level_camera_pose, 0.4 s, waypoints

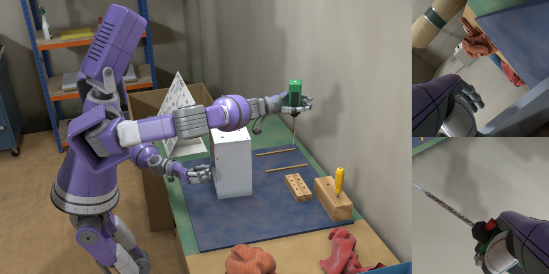R 311 732 1470, 96 6 -26, 26 6 96, 0, tips 15 46 120, 21 59 121, 4 47 123, -13 61 122. L -56 1012 1526, 98 -14 11, -12 0 99, 46, tips 15 -16 124, 21 -77 125, 4 -78 125, -12 -77 122. Base. Camera 1999, -3 49 87, 100 6 0
R578683618596506474526506596000t500500500i500500500m500500500r500500500 L486753631598486511488500599046t500500500i500500500m500500500r500500500 B500500500

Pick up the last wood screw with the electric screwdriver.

R554681614599506488511507599000t503536476i499494498m501488494r500492496 L486753631598486512488500599046
